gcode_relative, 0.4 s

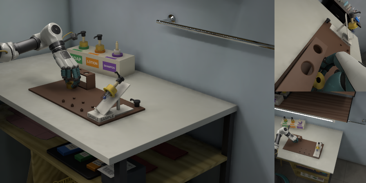R 461 -397 829, 0 0 -100, -27 -96 0, 34, tips 15 20 125, 24 69 126, 6 69 126, -10 40 66, -21 39 59. Base. Camera -948 -1555 1469, 80 48 -35, 51 -86 0

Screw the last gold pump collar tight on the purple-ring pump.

G91 G1 X-0.6 Y-0.2 Z6.9 A0.0 B0.0 C0.0 S17.7
M100 (thumb) 0.7 10.5 -2.3
M100 (index) -0.8 -5.0 -1.6
M100 (middle) 0.0 -1.2 -1.2
M100 (ring) 0.1 0.0 -2.9
M100 (little) -0.3 0.0 -2.0
